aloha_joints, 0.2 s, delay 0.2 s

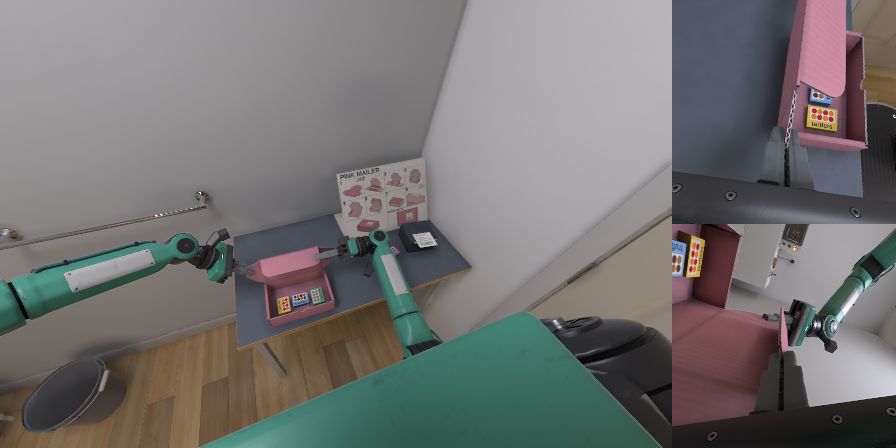R joints 13 4 6 83 93 -95 -24, 558 -115 959, 4 100 0, -50 2 87, 2. L joints 78 40 -107 89 121 -41 -66, 596 106 933, -4 -64 -76, -100 5 1, 2. Torso joints 764. Base. Camera 132 -26 1556, 66 -23 -72, -33 -94 0
[1.361, 0.699, -1.868, 1.552, 2.114, -0.707, -1.154, 0.02, 0.226, 0.065, 0.113, 1.452, 1.617, -1.651, -0.410, 0.01, 0.764, 0.000, 0.000, 0.000]

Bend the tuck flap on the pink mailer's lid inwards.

[1.363, 0.697, -1.870, 1.551, 2.114, -0.711, -1.150, 0.00, 0.232, 0.068, 0.107, 1.444, 1.617, -1.648, -0.512, 0.00, 0.764, 0.000, 0.000, 0.000]
